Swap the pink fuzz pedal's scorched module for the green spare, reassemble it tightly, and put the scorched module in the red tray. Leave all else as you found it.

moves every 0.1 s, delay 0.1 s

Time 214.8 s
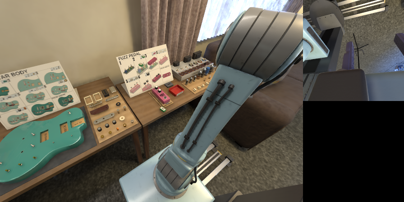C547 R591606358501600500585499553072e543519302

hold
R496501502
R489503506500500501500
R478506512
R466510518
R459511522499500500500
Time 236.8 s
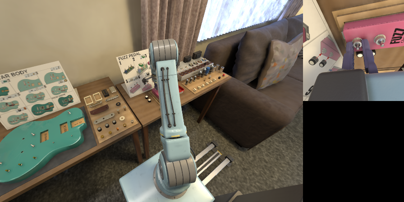C547 R509646424500600501567500425015e511549356

R499500495500441501500
R499500494500441500500
R501499494500441500500
R502499494499442501500
R503499494499443501500
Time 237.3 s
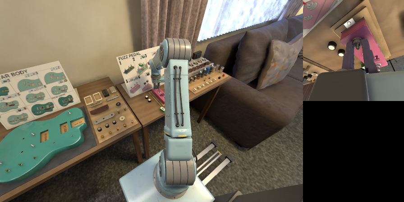C547 R509646422500600501596500528015e521548356

R503499495500444500500
R504499496500445500500
R505499496500445501500
R505499497500445501500e523504501
R505499498499447500500e522506502
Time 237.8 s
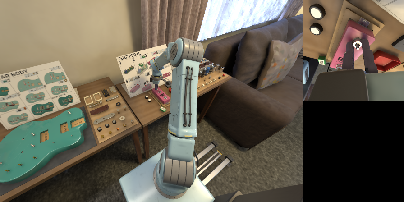C547 R510646420500600501521499598015e531549356

R505499499500448500500
R505499500500447500500
R504499501500451500500
R504499501499461500500
R503499500499473500510
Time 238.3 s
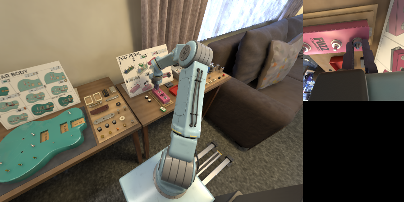C547 R512646421500600500432500573015e541552357

R502499500500488500508
hold
hold
R500500499499506500500
R501500497500518500500
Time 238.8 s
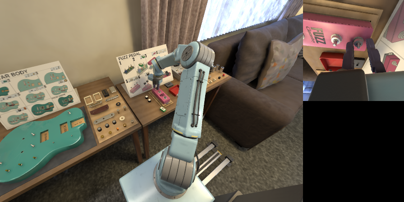C547 R512646421500600500421500562023e543553358

R500500496500531500500
R497500496500543500500
R495500498500550499500
R495500499500553499500
R495500500500554500500
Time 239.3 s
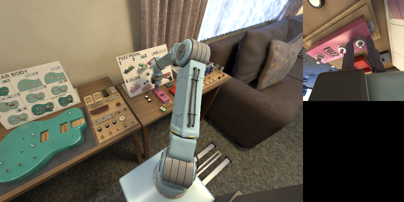C547 R511646419500600500483500599023e537550356

R495500501500554500500e484497499
R495500502500555499500e483498500
R495500503499556499500
R496500504499556500500
R497500504500557500500
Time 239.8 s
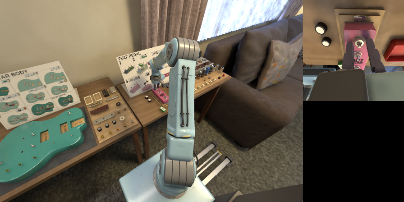C547 R508645420500600500577500564023e528548356

R498500505500557499500
R499500506500558499500
R501501506499558499500
R502500505499558499500
R502500505500558500500
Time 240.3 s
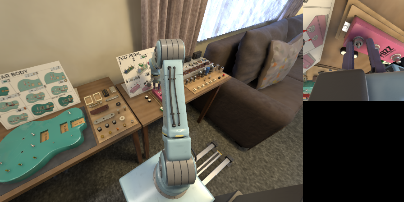C547 R508646423500600500591500460023e516548356

R504500504500558500500
R505501503499558499500
R505501502499558499500e485504500
R506500501500559499500
R507500499500558500500
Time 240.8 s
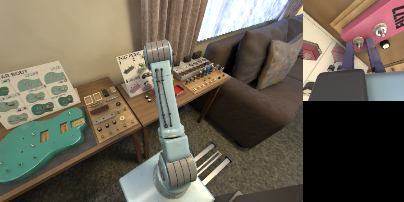C547 R511646425500600500504500400023e506550356

R505500498500558500500
R503500497500549499500
R500500496500536499477
R500500497500520500500
R500500499500507500500
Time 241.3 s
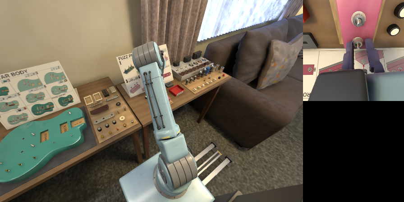C547 R512645423500600500425500434018e497552355

R500500499500501500500
hold
hold
hold
hold
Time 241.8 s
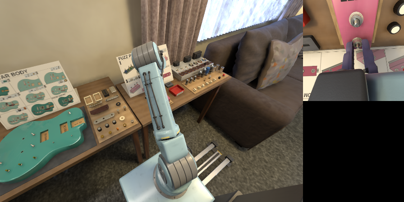C547 R512645423500600500424500436015e496552355

R500500500500487500500
R499500501500473500500
R498500501500459500500
R497500501500447501500
R496500500500442501500
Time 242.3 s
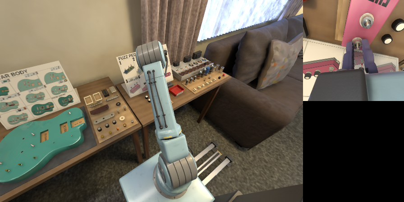C547 R511645424500600500462500407015e500551355

R496500499500441500500
R496500498500440500500
R496500497500441501500e523496501
R497500496500440501500e524496501
R498500495500441500500e521497500
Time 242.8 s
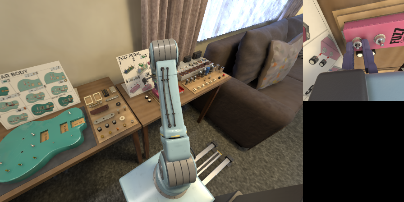C547 R510645424500600501558500418015e511549356

R499500494500441500500
R500500494499442501500
R501500494499441501500
R502500494500441501500
R503500494500442501500
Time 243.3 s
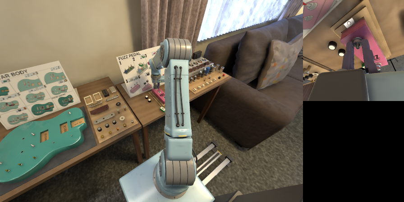C547 R509645422500600500596500527015e521548356

R503500495500443500500
R504500496499444500500
R505500496499445500500
R505499497500444501500
R505499498500446501500
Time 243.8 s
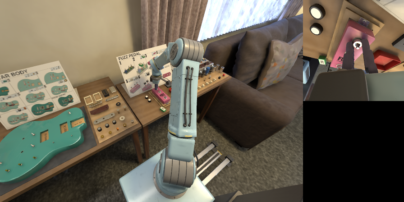C547 R510645420500600500521500598015e531549356

R505499499500447500500
R505499500500446500500e520508503
R505499501499451500500
R504499501499461500500
R503499501500474500510
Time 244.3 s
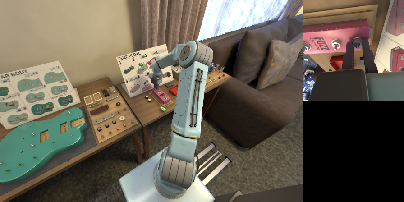C547 R512645421500600500432500573015e541552357

R502499500500489500508
R501499500500497500500
R500500500
R500500499500506500500
R501500497500518500500
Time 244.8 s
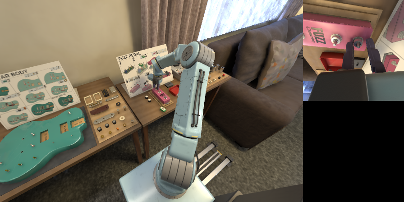C547 R512645421500600500421500562024e543553358

R500500496500531500500
R498500496499543500500
R495500498500550500500
R495500499500552499500
R495500500500553499500
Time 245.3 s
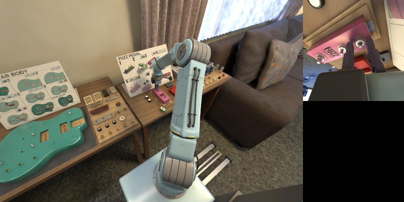C547 R511645419500600500483500599024e538550356

R495500501500554499500e484496499
R495500502500555500500
R496500503500556500500
R496500504499555499500
R496500505499556499500
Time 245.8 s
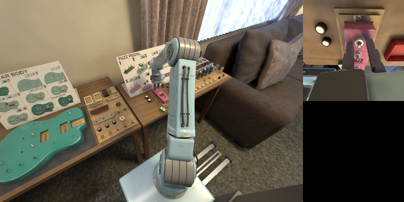C547 R509645420500600500570500571024e528547356

R498501505500558499500
R499500505500558499500
R500500506500558500500
R502501506500558500500
R503500505499558499500
